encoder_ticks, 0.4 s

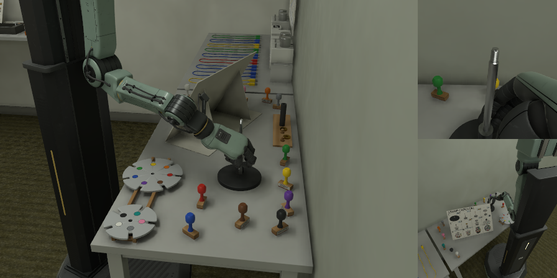R joints 10 -12 102 36 -59 -12, 483 86 74, -2 50 -87, 100 3 -1, 24, tips 19 35 148, 31 78 150, 8 79 149, -13 50 70. Torso joints 798. Base. Camera 956 -896 728, -45 76 -47, 86 51 0
2158,1908,3204,2462,1377,1911,24,19,35,148,31,78,150,8,79,149,-13,50,70,798,0,0,2048

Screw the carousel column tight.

2204,2044,3069,2565,1133,1623,28,20,33,149,31,79,150,8,80,150,-13,48,79,798,0,0,2048
